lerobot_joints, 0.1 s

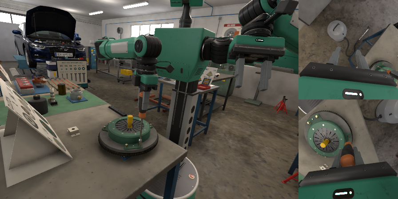R joints 82 -2 -83 79 -99 96 -75, 551 146 241, 0 -1 -100, 41 91 -1, 29. L joints 62 81 -42 126 71 -97 -116, 502 456 384, 43 21 -88, 42 -91 0, 45. Torso joints 731. Base. Camera 948 489 445, -74 -59 -33, -64 76 9
{"right_j1.pos": 82.4, "right_j2.pos": -2.1, "right_j3.pos": -83.4, "right_j4.pos": 79.2, "right_j5.pos": -99.3, "right_j6.pos": 95.7, "right_j7.pos": -75.4, "right_grip.pos": 26, "left_j1.pos": 62.1, "left_j2.pos": 80.8, "left_j3.pos": -42.4, "left_j4.pos": 126.1, "left_j5.pos": 71.1, "left_j6.pos": -97.3, "left_j7.pos": -116.3, "left_grip.pos": 41, "t1.pos": 731.2, "forward.pos": 0.0, "left.pos": 0.0, "turn_left.pos": 0.0}

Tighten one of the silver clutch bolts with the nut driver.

{"right_j1.pos": 81.1, "right_j2.pos": -2.1, "right_j3.pos": -81.9, "right_j4.pos": 79.5, "right_j5.pos": -100.3, "right_j6.pos": 96.6, "right_j7.pos": -48.5, "right_grip.pos": 0, "left_j1.pos": 62.0, "left_j2.pos": 80.8, "left_j3.pos": -42.5, "left_j4.pos": 126.1, "left_j5.pos": 71.1, "left_j6.pos": -97.2, "left_j7.pos": -116.3, "left_grip.pos": 41, "t1.pos": 731.7, "forward.pos": -0.1, "left.pos": -0.2, "turn_left.pos": 0.0}
